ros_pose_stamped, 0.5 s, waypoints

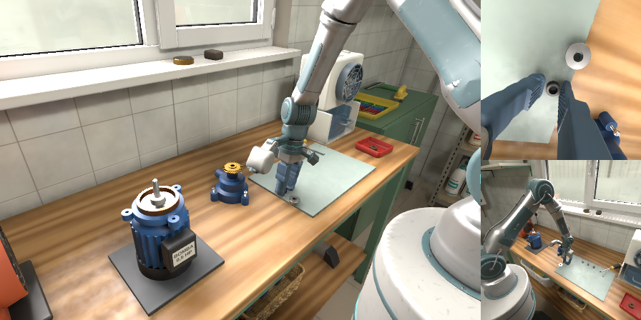R 495 107 21, -5 12 -99, -39 91 13, 26. Base. Camera -127 487 539, 81 -31 -50, -35 -94 3
pose: {position: {x: 0.4949, y: 0.1073, z: 0.0209}, orientation: {x: 0.198, y: -0.978, z: -0.062, w: 0.010}}
gripper: {position: 0.0257}
base: {forward: 0.0000, left: 0.0000, turn_left: 0.000}

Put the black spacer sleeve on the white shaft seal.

pose: {position: {x: 0.4953, y: 0.1070, z: 0.0216}, orientation: {x: 0.198, y: -0.978, z: -0.062, w: 0.011}}
gripper: {position: 0.0000}
base: {forward: 0.0002, left: -0.0001, turn_left: 0.000}
